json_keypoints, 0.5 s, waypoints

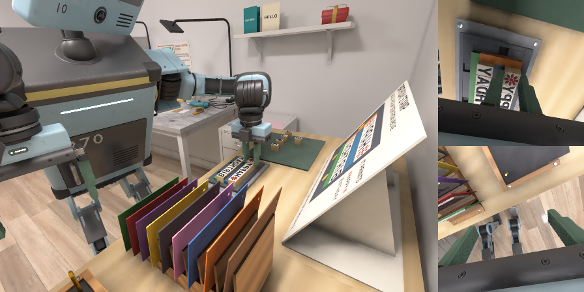R 406 -158 161, -1 0 -100, 0 -100 0, 110. L 400 331 46, 1 1 -100, 98 22 2, 23. Base. Camera 785 -124 366, -70 59 -41, 67 74 -7
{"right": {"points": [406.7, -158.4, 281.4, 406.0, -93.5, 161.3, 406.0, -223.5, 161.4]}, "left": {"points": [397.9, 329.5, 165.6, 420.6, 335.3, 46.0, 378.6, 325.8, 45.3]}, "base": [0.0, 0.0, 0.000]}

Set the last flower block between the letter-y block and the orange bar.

{"right": {"points": [406.0, -158.5, 281.3, 406.0, -93.5, 161.3, 406.1, -223.5, 161.3]}, "left": {"points": [398.3, 329.7, 159.6, 417.7, 334.6, 39.9, 381.6, 326.4, 39.4]}, "base": [-0.8, -0.2, 0.000]}
